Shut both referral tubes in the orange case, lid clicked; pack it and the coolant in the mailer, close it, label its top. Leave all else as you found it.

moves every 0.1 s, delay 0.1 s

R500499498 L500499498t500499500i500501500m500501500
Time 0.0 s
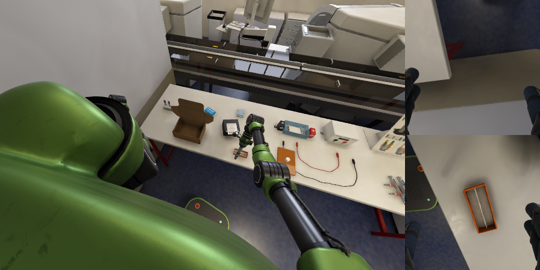C559 R563709349500600500551500586126t500425646i512574647m488574647e562628281 L369696373500600500449500414126t500575645i512426647m488426647e426639316

R505496502500504499500 L500498500500504500500t500491500i500509500m500509500
R511491508500511498500 L498497502501510499500t500488500i500512500m500512500
R521483515501520496500 L497495505502519498500t500489500i500511500m500511500
R528477520501528495500 L496493507502526497500t500489500i500511500m500511500
R534472520501533495500 L495492508502530496500t500489500i500511500m500511500
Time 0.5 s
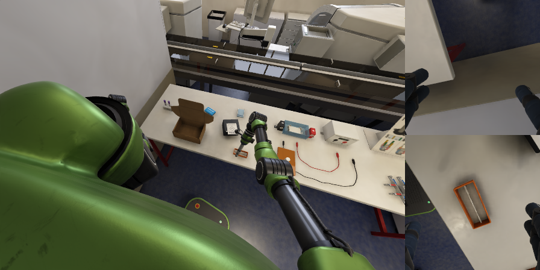C559 R566707351502600500560499580126t500425646i512574647m488574647e563625283 L368696374501600500441501420110t500564646i512437647m488437647e426639316

R538469519501535495500 L495491509502533496500t500489500i500511500m500511500
R542468513501536495500 L495491509502534496500t500489500i500511500m500511500
R544467507501536496500 L496490509502534497500t500489500i500511500m500511500
R548470498502537497500 L496490509502534498500t500489500i500511500m500511500
R551474491502537498500 L496490509503534498500t500489500i500511500m500511500
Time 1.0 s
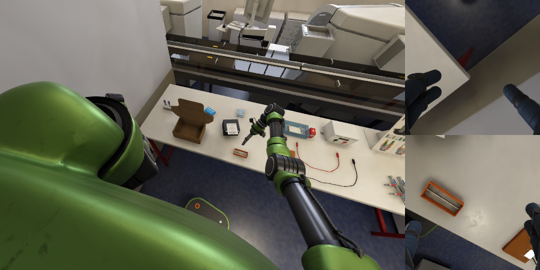C559 R584693359510600497593492536126t500425646i512574647m488574647e572621285 L366692379508600501409508460075t500547646i512455647m488455647e427640315

R555479484502537499500 L496491509503534499500t500489500i500512500m500512500
R558484480502537500500 L497491508502534500500t500496499i500503499m500503499
R560488477503537501500 L498493509502534500500t500486497i500511498m500511498
R561491475503536502500 L498494509502534501500t500496499i500503499m500503499
R561493473503536502500 L496497512503534502500t500488498i500510499m500510499
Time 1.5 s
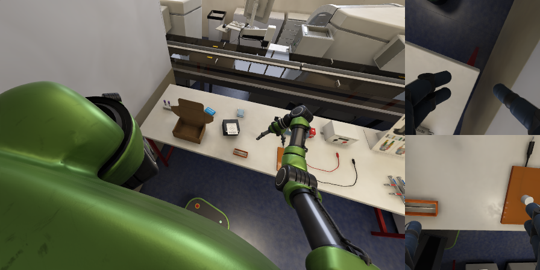C559 R608686353508600496598491481126t500425646i512574647m488574647e582628275 L364689384510600499401510510047t500532644i512468646m488468646e427641313

R561493472503536502500 L494501515503534503500t500503501i500499501m500499501
R561494471503537502500 L491506518503533504500
R561494471503537501500 L489511520503531505500
R559494471503535501500 L487514519503527505500
R556494472503533501500 L488514517502521505500
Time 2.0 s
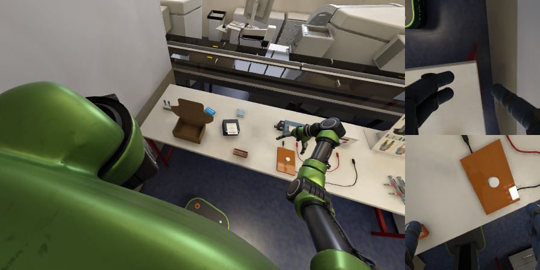C559 R634683342502600497574496433126t500425646i512574647m488574647e591632265 L361692392504600498417504555046t500532645i512469646m488469646e425641313

R548495476503529501500 L491510511502514503500
R538496480502523501500 L496505505
R525497486502515500500
R513498492501508500500 L500499499
hold
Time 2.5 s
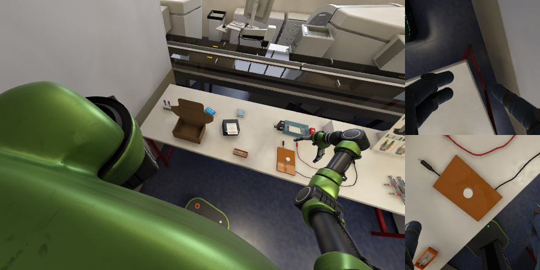C559 R651682334500600500546500411126t500425646i512574647m488574647e597633258 L358695396501600500427501568047t500533645i512468647m488468647e423638315

hold
R500499499
hold
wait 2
R501499497 L501498498
L501497497
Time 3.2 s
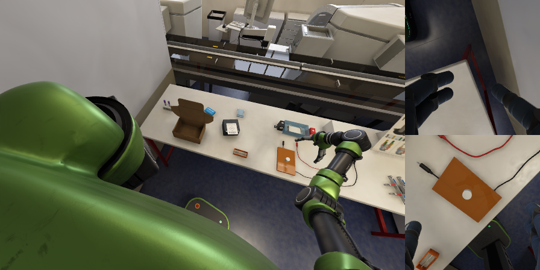C559 R651682333500600500545500411126t500425646i512574647m488574647e598633257 L358695396501600500427501568047t500533645i512468647m488468647e423639315

hold
hold
hold
hold
B504500499
B511499497
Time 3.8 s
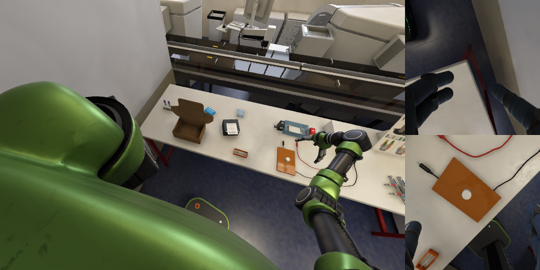C559 R651681333500600500545500411126t500425646i512574647m488574647e598633257 L358695395501600500427501568047t500533645i512468647m488468647e423639315

B521497494
B529496491
B537495489
B544495487
B549494486
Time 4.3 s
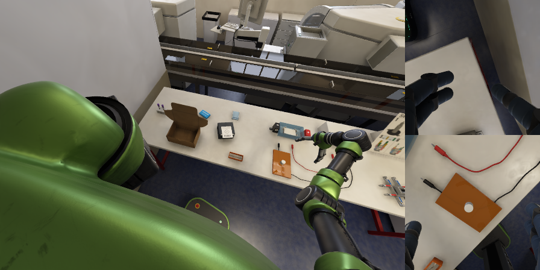C559 R652681334500600500545500411126t500425646i512574647m488574647e597633257 L359695396501600500427501568047t500533645i512468647m488468647e422639313

B552493484
B553493484
B554493484
B552493484
R500499497 B550493485
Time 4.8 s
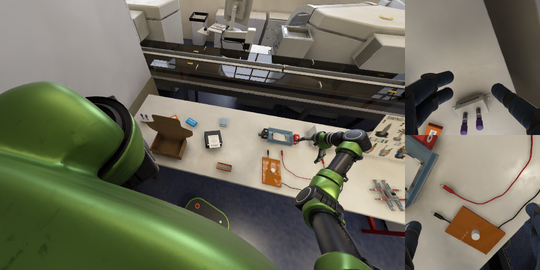C559 R651681333500600500545500411126t500425646i512574647m488574647e598633257 L358695395501600500427501568047t500533645i512468647m488468647e423639314

B546494486
B540495488
B533496490
B525497493
B516499495
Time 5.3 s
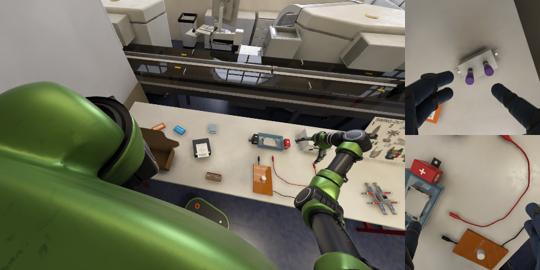C559 R651682332500600500545500411126t500425646i512574647m488574647e595634255 L357695395500600500427501568047t500533645i512468647m488468647e421639312

B507500498
hold
hold
hold
hold
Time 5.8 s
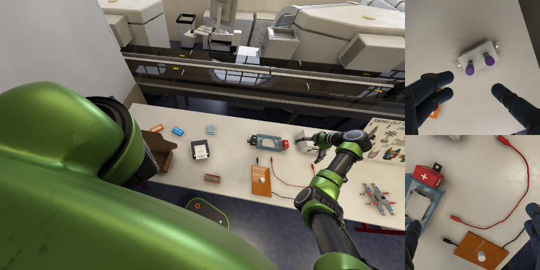C559 R651681333500600500545500411126t500425646i512574647m488574647e598634257 L358695395501600500427501568047t500533645i512468647m488468647e423639315

hold
hold
hold
hold
hold
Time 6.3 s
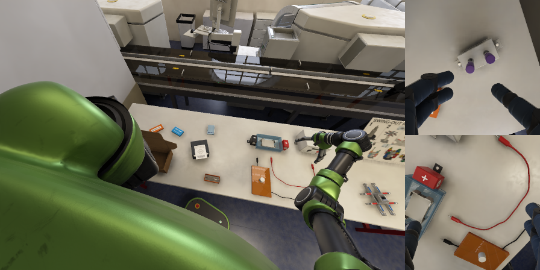C559 R651682333500600500545500411126t500425646i512574647m488574647e597633257 L358695395501600500427501568047t500533645i512468647m488468647e423639314

L500512496t500496500i500505500m500505500
L500524495500499500500
L500533495t500496500i500505500m500505500
L499532496500499501500t500496500i500505500m500505500
L500528497t500496500i500505500m500505500
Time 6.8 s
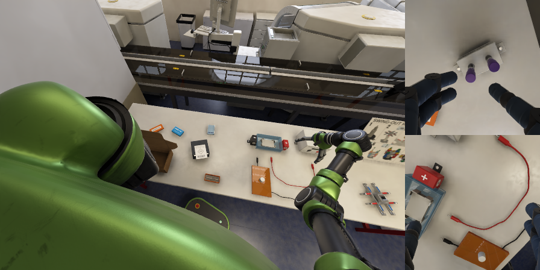C559 R651681333500600500545500411126t500425646i512574647m488574647e598633257 L358703395501600500426501568039t500529645i512473646m488473646e423639314

L500523497t500496500i500505500m500505500
L500514498t500496500i500505500m500505500
L500506498501500500500t500496500i500505500m500505500
Lt500496500i500505500m500505500
Lt500496500i500505500m500505500
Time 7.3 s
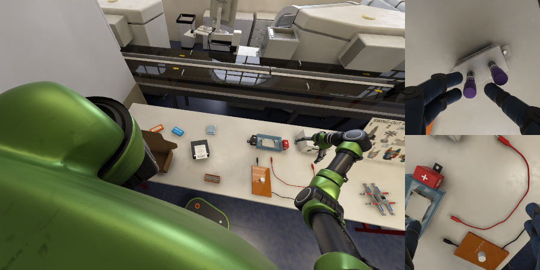C559 R651681333500600500545500411126t500425646i512574647m488574647e598633257 L357711394500600500426500567025t500523645i512480646m488480646e422638315

Lt500496500i500505500m500505500
Lt500496500i500505500m500505500
Lt500496500i500505500m500505500
Lt500496500i500505500m500505500
Lt500496500i500505500m500505500
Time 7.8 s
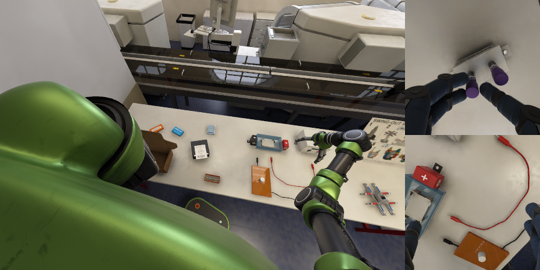C559 R651681333500600500545500411126t500425646i512574647m488574647e598633257 L357711394500600500426500567013t500517645i512487647m488487647e422638315

Lt500498500i500505500m500502500
Lt500501500i500505500m500500499
L501497499i500505500m500500499
L500488499t500497499i500502499m500504499
L500477499t500492498i500503498m500507498
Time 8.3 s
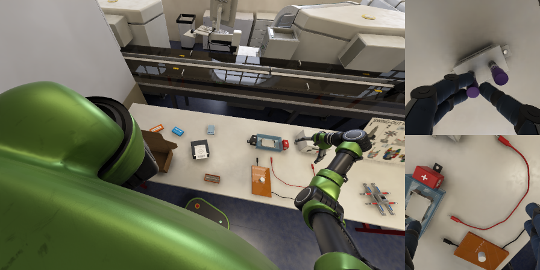C559 R651681333500600500545500411126t500425646i512574647m488574647e598633257 L357710394500600500426500567009t500517645i512493647m488488646e422638315

L500468499t500493498
L501465498t500493498i500503498
L501466498m500507497
L501471498
L500480498m500508497
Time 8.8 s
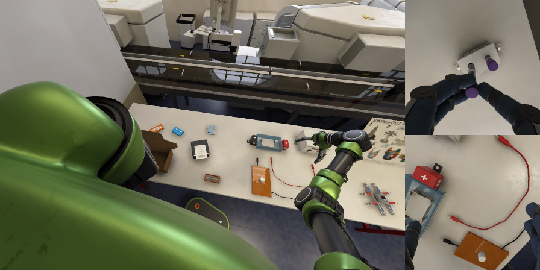C559 R651681333500600500545500411126t500425646i512574647m488574647e598633257 L357698394500600500426500567005t500514645i512495645m488489647e423640314

L500490499
hold
hold
hold
hold
L514497495499501502500
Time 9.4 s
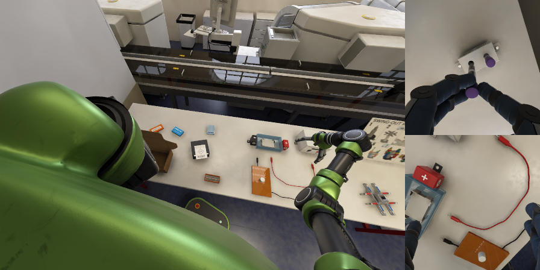C559 R651681333500600500545500411126t500425646i512574647m488574647e598633257 L357695394500600500426500567005t500514645i512495645m488489647e423640314

L529495492498503504500
L548493489496505507500
L560491486495507508500t500494498i500501500m500509497
L567490484495508509500t500493497
L570490483495508509500t500491496i500502499m500510496
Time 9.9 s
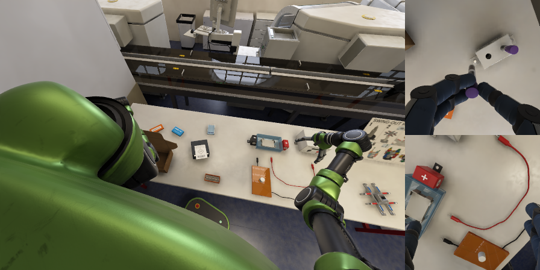C559 R652681333500600500545500411126t500425646i512574647m488574647e598633257 L373692391492600496430497572005t500514645i512495645m488489647e433646308

L570491482494509509500i500504498m500511495
L570492482494510509500
L569493482494511510500i500503499m500512495
L569493481494511510500
L570494480494511510500
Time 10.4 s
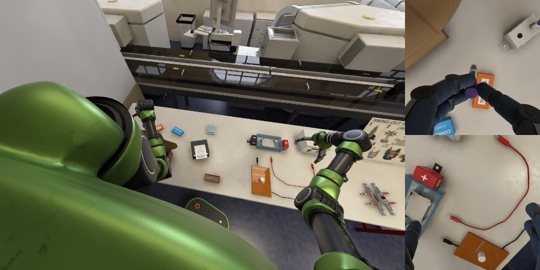C559 R651681333500600500545500411126t500425646i512574647m488574647e597634257 L402689384477597491442494581004t500513644i512495645m488489647e449654295

L570495480494512509500
L570497479494512509500
L569497478493513510500
L568498477493513510500
L568499476493514510500
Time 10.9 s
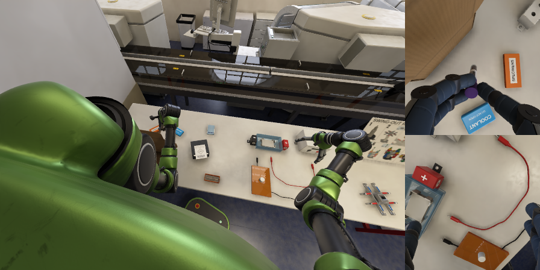C559 R651682333500600500545500411126t500425646i512574647m488574647e597634257 L429687377462592488457494590004t500513644i512495645m488489647e457657283

L568500475494514510500
L567500474494514510500
L566501472494514511500
L565502470493513511500
L564503466493513511500i500502499m500513494
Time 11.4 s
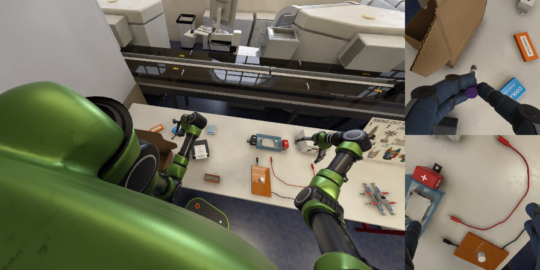C559 R651682333500600500545500411126t500425646i512574647m488574647e597634257 L460687365444582491479497598004t500513644i512495645m488489647e459658276

L562504463493513512500
L559505458492514512500
L557506455492513513500
L554508451491513513500
L551510449491513513500
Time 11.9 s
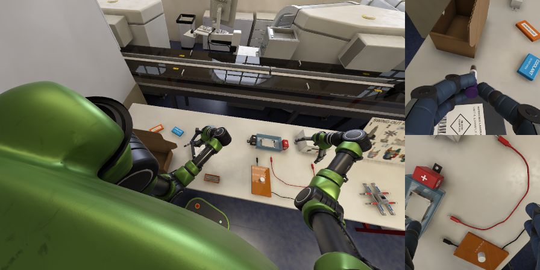C559 R651682333500600500545500411126t500425646i512574647m488574647e597634257 L486688349428569496499505600004t500513644i512495645m488489646e462657275

L548514448491513513500
L546517447491513513500
L544522447491512513500i500501500
L542527447491512512500
L540531448491511512500
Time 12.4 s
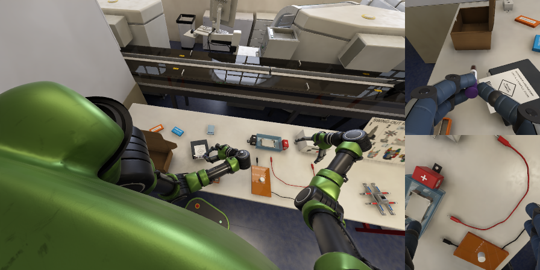C559 R651682333500600500545500411126t500425646i512574647m488574647e597634257 L504694329416555503515517597004t500513644i512495645m488489646e469657275

L538534448492510511500
L535534450492509510500
L531532453493508509500
L525526460494506508500
L518519469495504506500
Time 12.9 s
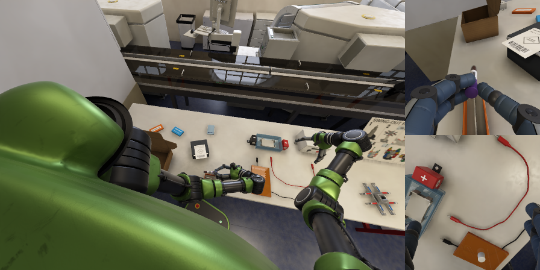C559 R651682333500600500545500411126t500425646i512574647m488574647e597634257 L521708306409539513526532591004t500513644i512495646m488489646e484654274

L510510481
hold
hold
L498500500
hold
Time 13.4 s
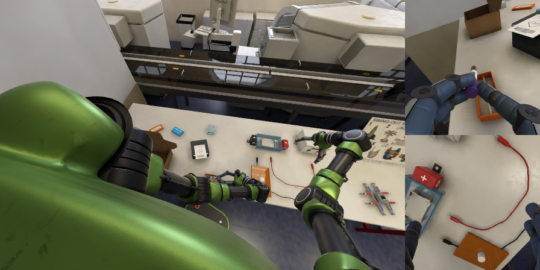C559 R651682333500600500545500411126t500425646i512574647m488574647e597634257 L525712300408536514527536589004t500513644i512495646m488489646e492651272

hold
hold
hold
L498500501
L497501501
hold
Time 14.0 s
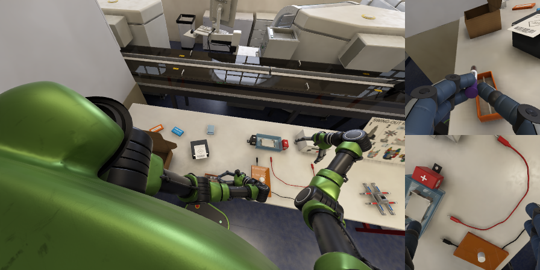C559 R651682333500600500545500411126t500425646i512574647m488574647e597634257 L525712300408536513527536589004t500513644i512495646m488489646e492651272

hold
hold
L498508500
L497516500
L497522501
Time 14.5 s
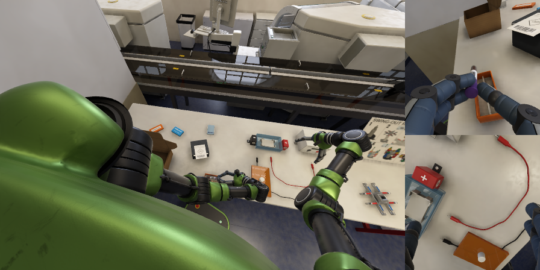C559 R651682333500600500545500411126t500425646i512574647m488574647e597634257 L524713300408536513527537589004t500513644i512495646m488489646e492651272

L497521500
L498518500
L497516500
L496511500500501499500
L494506500
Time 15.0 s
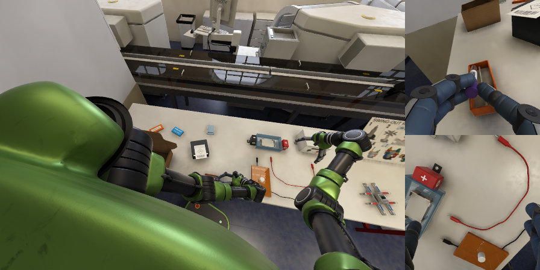C559 R651682333500600500545500411126t500425646i512574647m488574647e597634257 L524721301407535514527537589004t500513644i512495646m488489646e498648273

L495502500
hold
hold
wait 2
L498499500t500496499i500501500m500507497
L496499500t500499500i500501500m500501500
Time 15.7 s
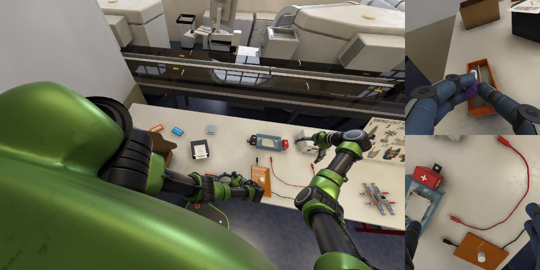C559 R651682333500600500545500411126t500425646i512574647m488574647e597634257 L523723301408536514528536589004t500513644i512495646m488489646e497649273

Lt500502500i500498500m500499500
Lt500503500i500497500m500497500
Lt500504500i500495500m500497500
Lt500508500i500486500m500491499
Lt500516500i500477500m500483499
